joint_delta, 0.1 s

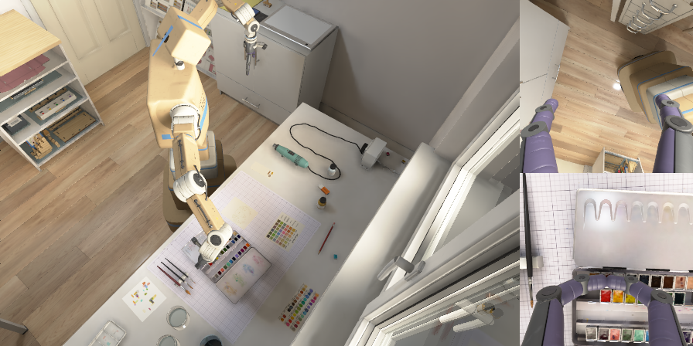R joints 2 99 -51 53 -68 41 11, 62 -711 19, -17 19 -97, 77 64 -1, 0, tips 0 -7 131, 0 7 132. L joints 131 40 -113 111 -82 27 -132, 370 291 192, 0 0 -100, -34 -94 0, 126, tips 0 75 146, 0 -74 147. Torso joints 398. Base. Camera 188 -1207 1406, 9 54 -84, 99 -13 2

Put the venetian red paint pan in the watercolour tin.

R479491519479494512519500t500500498i500495497 B500500500
